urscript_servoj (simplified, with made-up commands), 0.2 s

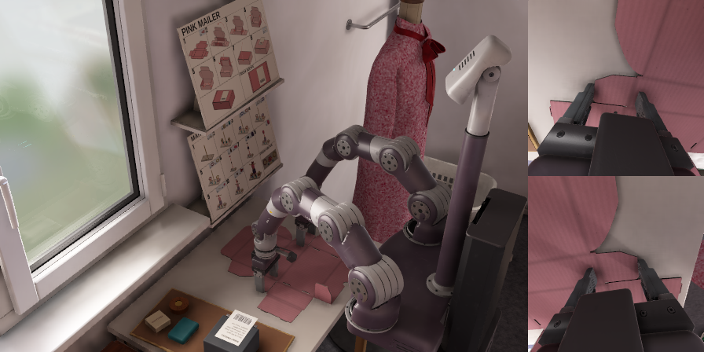R joints 11 49 36 67 5 28 -17, 491 -263 764, 0 5 -100, 1 -100 -5, 72. L joints -22 57 24 68 6 30 18, 488 1 764, 0 -5 -100, 1 -100 5, 71. Torso joints 704. Base. Camera -305 1244 2151, 45 -70 -55, -84 -54 0
right: servoj([0.1923, 0.8539, 0.6336, 1.1660, 0.0943, 0.4969, -0.2895])
right: rq_move(60)
left: servoj([-0.3910, 1.0002, 0.4160, 1.1944, 0.0961, 0.5158, 0.3209])
left: rq_move(61)
set_torso([0.704])
set_base([0.000, 0.000, 0.0000])

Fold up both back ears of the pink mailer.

right: servoj([0.1771, 0.8533, 0.6378, 1.1717, 0.0974, 0.4873, -0.2774])
right: rq_move(64)
left: servoj([-0.4083, 1.0116, 0.4073, 1.1838, 0.0688, 0.5247, 0.3621])
left: rq_move(64)
set_base([0.000, 0.000, 0.0001])
